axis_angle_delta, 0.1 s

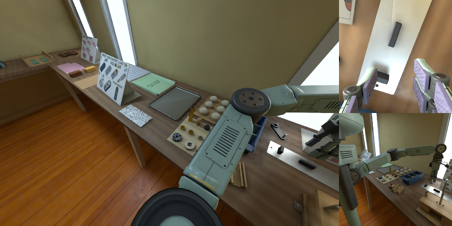R 554 -531 120, 0 1 -100, -96 27 0, 48. Base. Camera 238 12 533, 73 10 -68, 14 -99 0

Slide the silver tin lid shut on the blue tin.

position: -0.9 -2.9 -0.4; rotation: -0.05 -0.01 -1.00 9.5
base: 0.0 0.0 0.0
